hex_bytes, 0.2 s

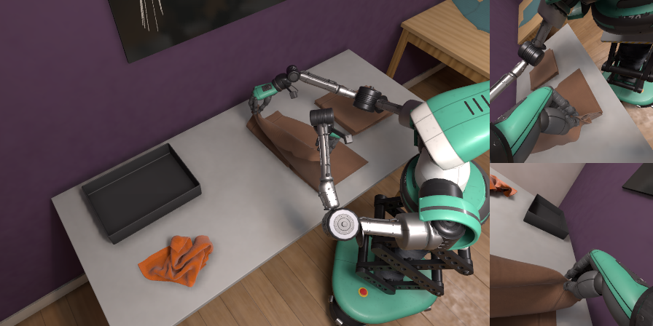R 46 1129 1125, -25 97 -6, -94 -25 -21, 1, tips 15 37 126, 22 53 126, 3 52 127, -13 49 123, -28 49 109. L 283 1032 813, -18 97 -17, -71 -24 -66, 0, tips 16 -38 125, 21 -52 126, 3 -48 125, -12 -48 122, -28 -49 110. Base. Camera 1279, 0 80 60, 100 0 0

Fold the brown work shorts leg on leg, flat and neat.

8108207FA800800800FFF8008008008008008008008008008008008008008008007FC820804800800800FFF800800800800800800800800800800800800800800800800800800
